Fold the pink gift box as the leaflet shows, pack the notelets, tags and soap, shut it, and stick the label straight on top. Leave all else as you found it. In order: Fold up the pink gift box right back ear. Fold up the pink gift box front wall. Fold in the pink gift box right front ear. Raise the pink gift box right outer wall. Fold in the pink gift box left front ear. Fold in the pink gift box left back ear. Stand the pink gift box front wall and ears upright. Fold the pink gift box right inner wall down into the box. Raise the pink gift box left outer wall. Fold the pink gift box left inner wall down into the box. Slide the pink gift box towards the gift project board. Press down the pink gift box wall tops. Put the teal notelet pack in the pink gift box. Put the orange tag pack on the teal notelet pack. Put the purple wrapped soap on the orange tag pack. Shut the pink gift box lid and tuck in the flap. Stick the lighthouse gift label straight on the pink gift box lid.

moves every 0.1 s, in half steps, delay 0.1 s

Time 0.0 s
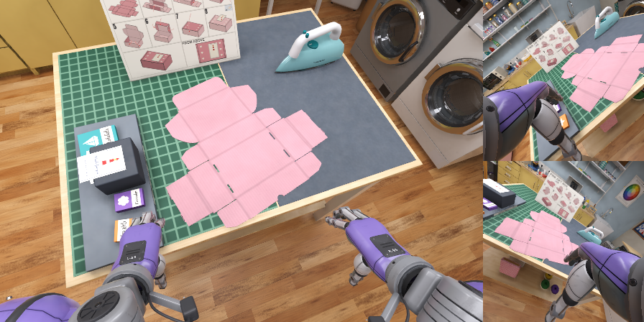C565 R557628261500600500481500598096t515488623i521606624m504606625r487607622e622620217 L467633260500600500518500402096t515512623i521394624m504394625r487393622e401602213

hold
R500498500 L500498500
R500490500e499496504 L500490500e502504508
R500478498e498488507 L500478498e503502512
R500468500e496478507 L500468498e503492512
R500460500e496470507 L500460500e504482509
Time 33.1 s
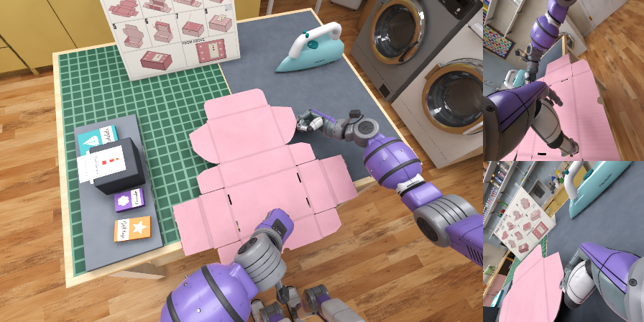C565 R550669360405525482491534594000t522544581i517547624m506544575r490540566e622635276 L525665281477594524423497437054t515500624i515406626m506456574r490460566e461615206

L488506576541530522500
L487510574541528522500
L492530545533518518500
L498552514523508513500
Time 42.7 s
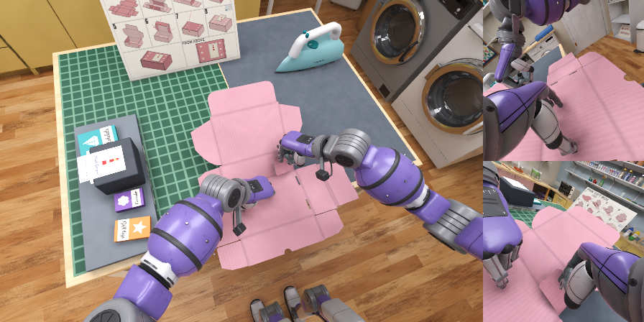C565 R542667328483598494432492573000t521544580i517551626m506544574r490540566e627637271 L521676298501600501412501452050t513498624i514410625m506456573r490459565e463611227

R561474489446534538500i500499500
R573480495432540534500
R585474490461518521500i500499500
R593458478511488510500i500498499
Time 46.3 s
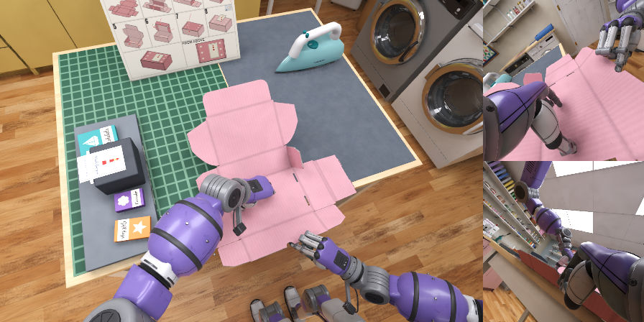C565 R545673270428556541452417527000t521543581i518544623m506544574r490541566e656638222 L521676299500600501412501452051t512498624i513408625m506456573r490459565e463611227

R487456531483486470500i498509503
R486462533483492470500r500499500
R485466535483496470500i499507502r500499499
R484474539486498469500i499506502
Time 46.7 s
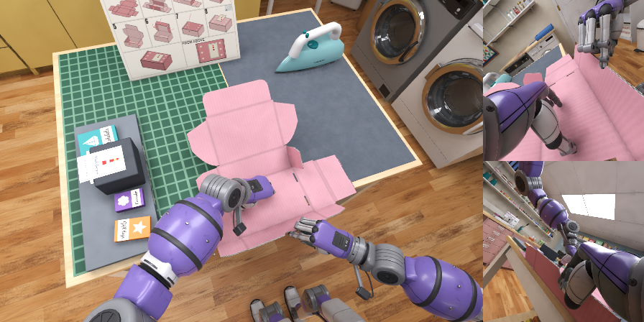C565 R543667276439574529433433532000t521544580i517547624m506544574r490540567e653640221 L521676298500600501412501452051t512498624i513408625m506456573r490459565e463611227

R484480543486500469500r500500499
R483488545484500468500e421532513
R483492545484502468500e421530531
R483500545486502469500e426526547
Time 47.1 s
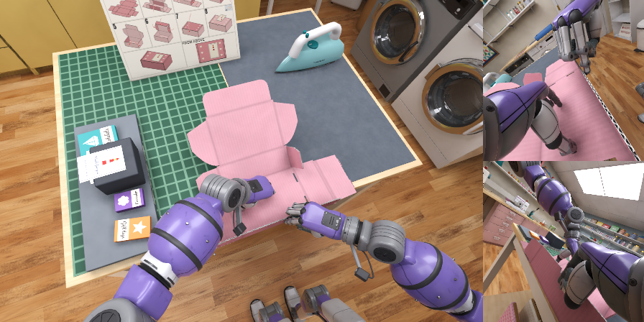C565 R540664284458588520420453538000t521544580i517547624m506544574r490540566e638646223 L521676298500600501412501452051t512498624i513408625m506456573r490459565e463611227

R485504544485500471500e435518555
R489504532491500478500i498506502e459510549
R496502513497500492500e495500529
R508500484507502512500e543492490
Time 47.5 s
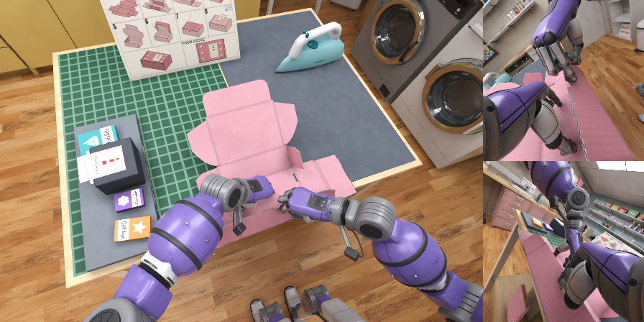C565 R538665289471595513414468541000t521544580i517548625m506544574r490540566e630648232 L521676299500600501412501452051t513498624i513408625m506456573r490459565e463611227

R516494461515500529500
R523500449519500538500
R521508448520500541500i499503501
R519518447519500543500
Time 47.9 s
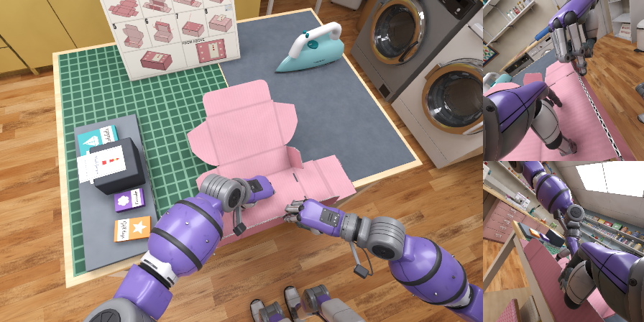C565 R541665281450583524425444536000t521544580i517550625m506544574r490540566e646643222 L521676299500600501412501452051t512498624i513408625m506456573r490459565e463611227

R524526450518502542500
R550520460506510529500i499500500
R576512466492520521500i500497499
R586506473485524517500i501496499
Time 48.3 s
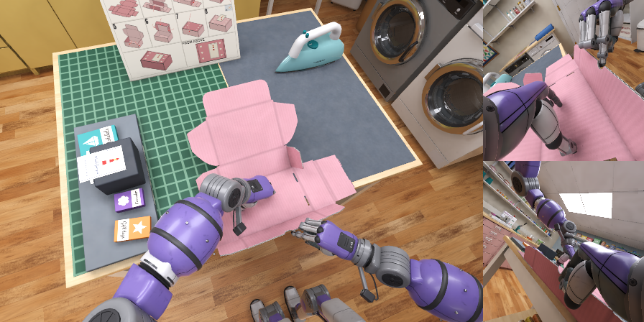C565 R551668272435569532442428538000t521544580i517551626m506544574r490540566e661634217 L521676299500600501412501452051t513498624i513408625m506456573r490459565e463611227

R586508484486524515500
R584514505484524515500
R584520525482522514500
R581522539482522514500
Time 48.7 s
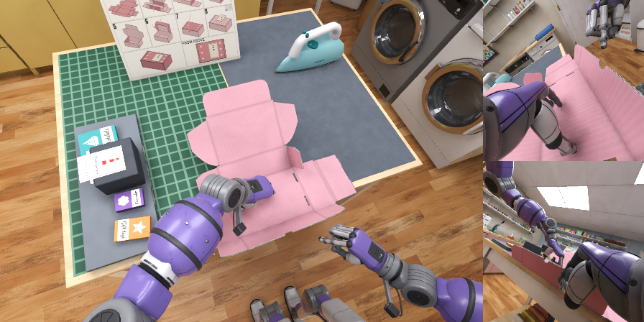C565 R568670272433565535458427554000t521544580i517548625m506544574r490540566e670625211 L521676299500600501412501452051t512498624i513408625m506456573r490459565e463611227

R577522539485520513500
R548514525489512508500
hold
R501500503500502500500
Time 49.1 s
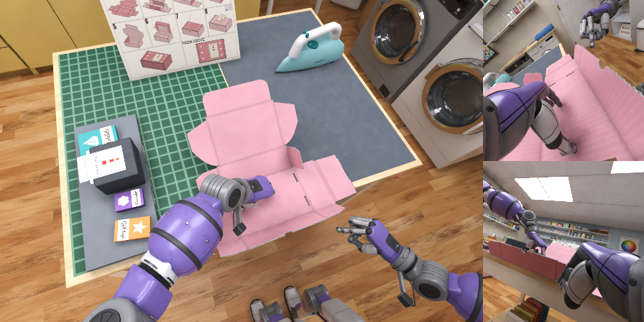C565 R579673278432564536467430563000t521544580i517548625m506544574r490540566e674622213 L521676299500600501412501452051t512499624i513408625m506456573r490459565e463611227

hold
R499500502
R499502520497498501500
R499504539496496503500
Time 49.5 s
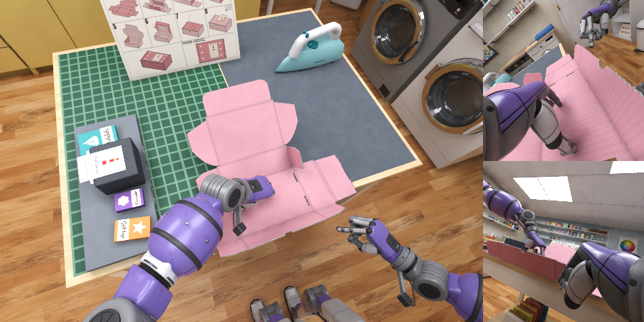C565 R579672279432564536468430563000t521544580i517548625m506544574r490540566e674622214 L521676298500600501412501452051t512498624i513408625m506456573r490459565e463611227

R498506550496494503500
R497504547496494503500
R498496541497494501500
R499488535496494500500
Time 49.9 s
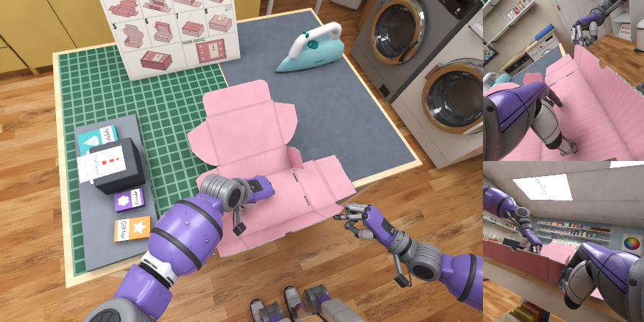C565 R578673289429563532466430563000t521544580i517548625m506544574r490540566e674624224 L521676299500600501412501452051t512498624i513408625m506456573r490459565e463611227

R495484533488490501500
R491480533479486501500
R484478537475478497500
R480480532475472492500
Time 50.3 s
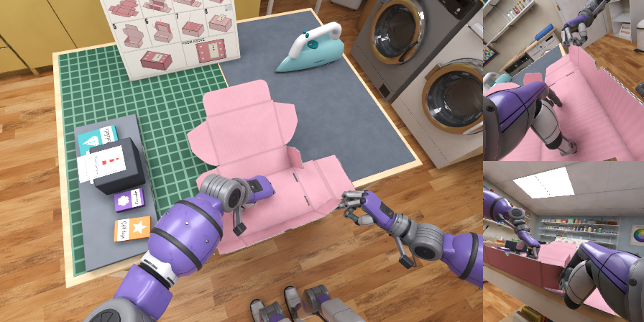C565 R576669294427566516459439568000t521544580i518547624m506544574r490540566e678620238 L521676299500600501412501452051t512498624i513408625m506456573r490459565e463611227

R475482533477474487500i499501500
R474484527481478484500
R468484520486482482500
R465486517491486482500i499502501
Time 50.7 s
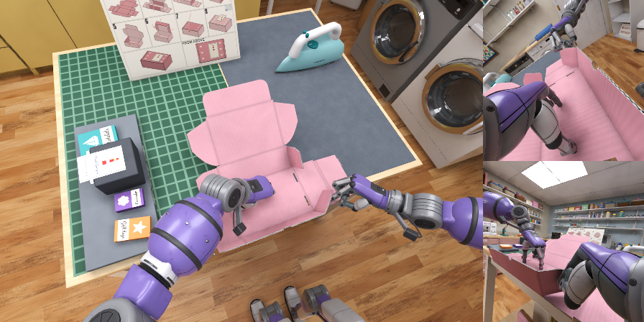C565 R572667299432573497444452567000t521544580i518545623m506544574r490540566e678613254 L521676299500600501412501452051t513498624i513408625m506456573r490459565e463611227

R462490510493486483500i499503501
R462492504494486484500
R464494496495488482500i499505502
R465494490495488482500
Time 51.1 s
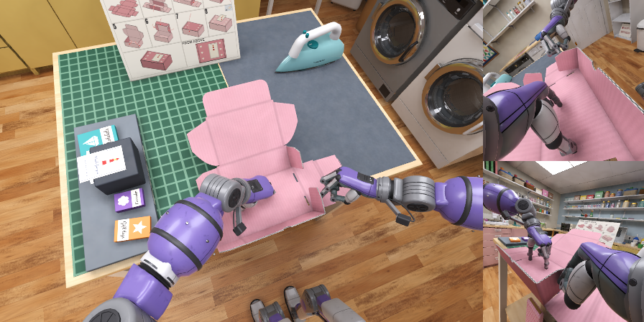C565 R565665300443581487433462564000t521544580i518546624m506544574r490540566e674610267 L521676299500600501412501452051t513499624i513408625m506456573r490459565e463611227

R466496483494486484500i499504501
R469500481496488485500i499503501
R473504474496490485500
R475506468496492485500
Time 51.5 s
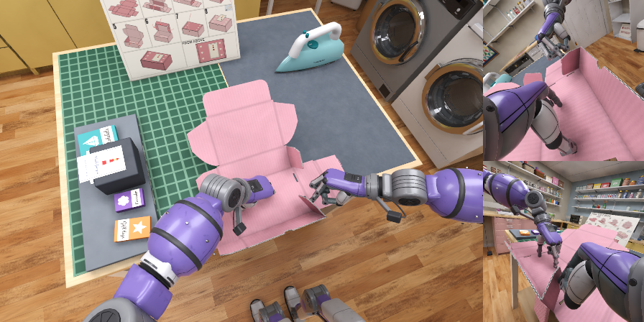C565 R558665295455587479423474558000t521544580i517549625m506544574r490540566e668612273 L521676299500600501412501452051t513499624i513408625m506456573r490459565e463611227

R481510466496492485500
R484514468497494488500
R491510478499496493500i500499500
R498504495
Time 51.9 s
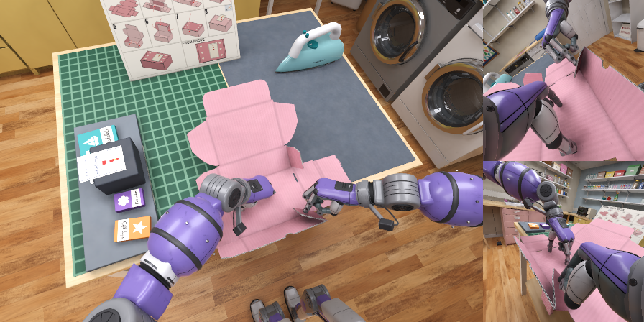C565 R555667289464590476418482555000t521544580i517550625m506544574r490540566e665616273 L521676299500600501412501452051t513498624i513408625m506456573r490459565e463611227

R508494520501502507500
R518486542504508515500i500499500
R536488550506514525500
R547494545505518527500i500499500
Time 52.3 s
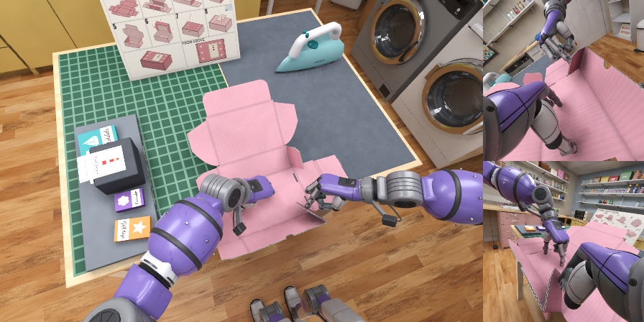C565 R558665296454586480423473558000t521544580i517549625m506544574r490540566e669612272 L521676299500600501412501452051t513498624i513408625m506456573r490459565e463611227

R537500529505514518500i500499500
R514500511
hold
hold
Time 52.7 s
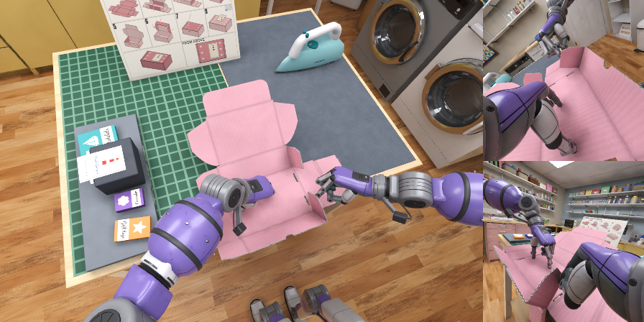C565 R563664299446583485430466562000t521544580i517547624m506544574r490540566e672610269 L521676299500600501412501452051t513499624i513408625m506456573r490459565e463611227

hold
hold
R525504494485518513500
R550508489470538525500
R566512483463546531500
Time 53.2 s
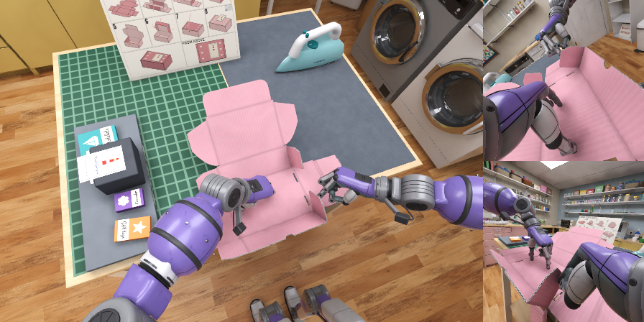C565 R565665299440579484437467570000t521544580i517547624m506544574r490540566e674611267 L521676299500600501412501452051t513499624i513408625m506456573r490459565e463611227

R566512483462546533500
R558516486464544534500
R547520485466542539500
R534522485468540542500
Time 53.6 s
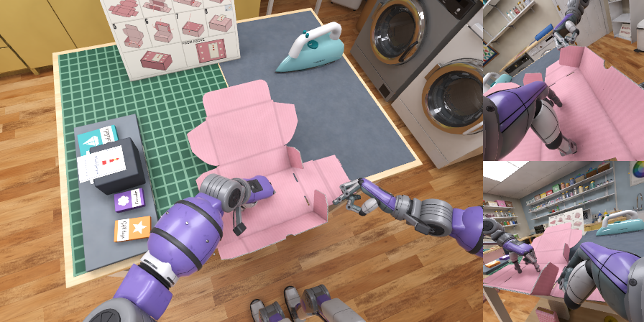C565 R578667295417554489474479594000t521544580i517547624m506544574r490540566e681614243 L521676298500600501412501452051t513498624i513408625m506456573r490459565e463611227

R524522487468538547500
R520524487468536547500
R518524486468534547500
R517524484468534547500
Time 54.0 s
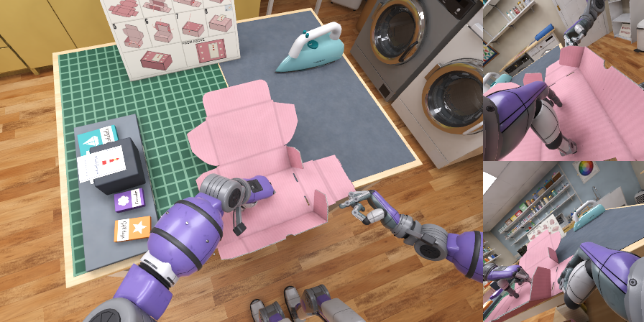C565 R583670293403523504504498600000t521544580i517547624m506544574r490540566e678619234 L521676299500600501412501452051t513499624i513408625m506456573r490459565e463611227

R516524485469536550500
R511528487470534548500
R504538491473534547500
R492556503475534548500
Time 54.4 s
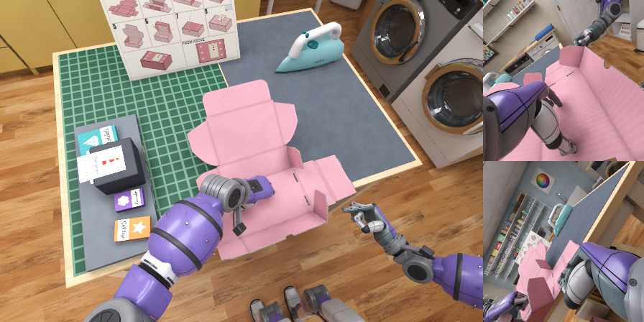C565 R585675291404491527524525594000t521544580i517547624m506544574r490540566e671627227 L521676298500600501412501452051t513498624i513408625m506456573r490459565e463611227

R478568514479532548500
R460552536491526533500
R455528552498520517500
R470502543502512505500
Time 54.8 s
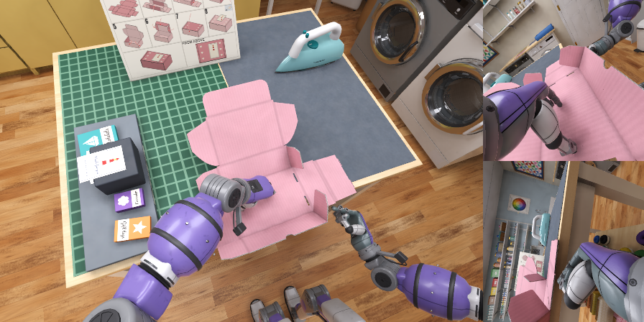C565 R580684297415471545532539586000t521544580i517547624m506544574r490540566e657638226 L521676298500600501412501452051t513498624i513408625m506456573r490459565e463611227

R492484521501506494500
R504474506505504480500
R504472502509504469500
R501468503510500460500e521484475
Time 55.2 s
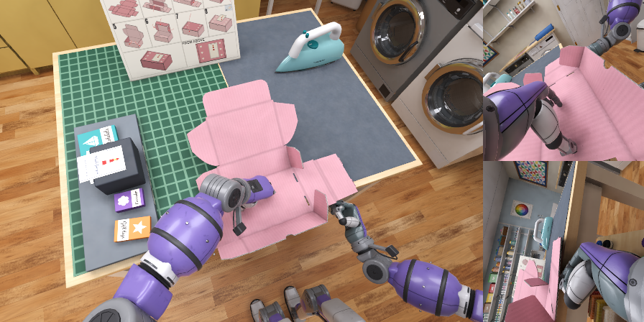C565 R578681301415479548540532586000t521544580i517547624m506544574r490540566e654640223 L521676299500600501412501452051t513498624i513408625m506456573r490459565e463611227

R499466502510496456500e524482474
R495466502510494456500i500502501e520484472
R492466503509488458500e518486473
R491466509506472465500
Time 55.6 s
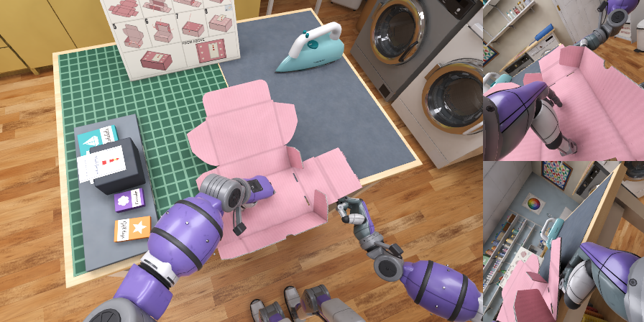C565 R577675301410503543543512589000t521544580i517548625m506544574r490540566e658636217 L521676298500600501412501452051t513499624i513408625m506456573r490459565e463611227

R491468514500456473500
R488470516496448476500
R482470518498446477500
R476472517496448480500
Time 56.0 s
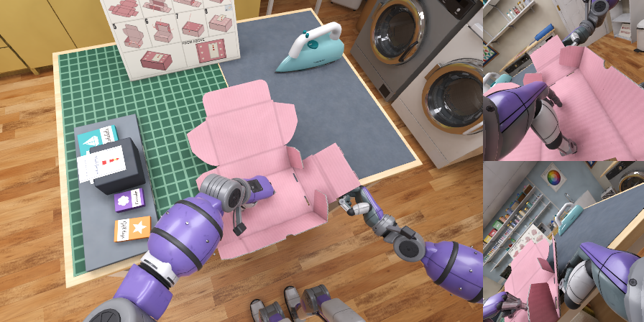C565 R574669303403521510512508599000t521544580i517548625m506544574r490540566e670629231 L521676298500600501412501452051t513499624i513408625m506456573r490459565e463611227

R472476516497452483500
R474480512497460488500i499500500
R477484511499466488500
R475488510498470490500
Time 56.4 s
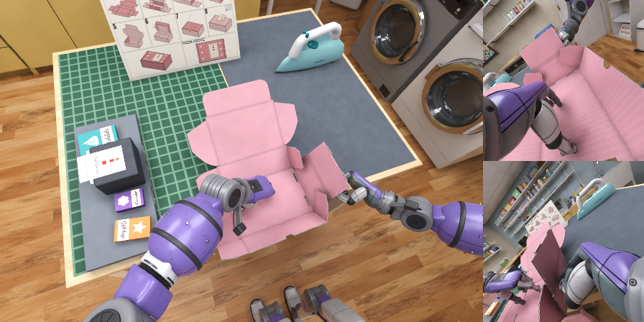C565 R569665304407531481483509598000t521544580i517548625m506544574r490540566e675616257 L521676299500600501412501452051t513499624i513408625m506456573r490459565e463611227

R469488509496470489500
R463488509497468488500
R459490507496474485500
R458498500494488486500
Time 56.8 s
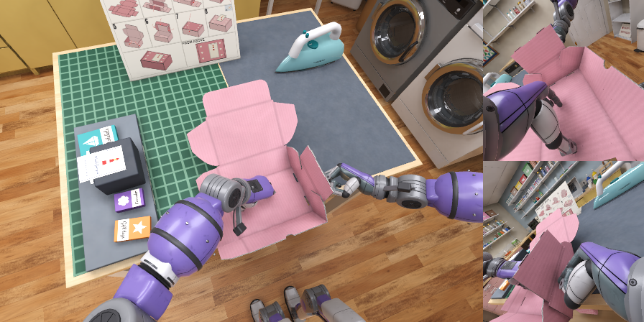C565 R563663305415537462465514593000t521544580i517547624m506544574r490540566e670605277 L521676299500600501412501452051t513499624i513408625m506456573r490459565e463611227

R455502492493496488500
R459508489492500489500
R466508492495502493500
hold
